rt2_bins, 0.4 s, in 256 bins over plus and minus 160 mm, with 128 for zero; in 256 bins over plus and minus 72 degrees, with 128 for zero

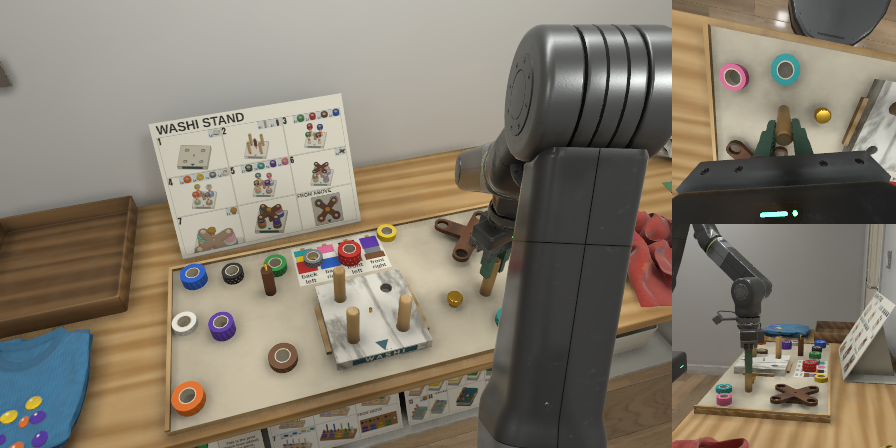R 500 -231 91, 0 0 -100, -25 97 0, 21. Base. Camera 19 176 741, 72 -16 -68, -25 -97 -3

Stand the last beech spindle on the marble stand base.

0 135 153 157 128 128 128 229 128 128 128
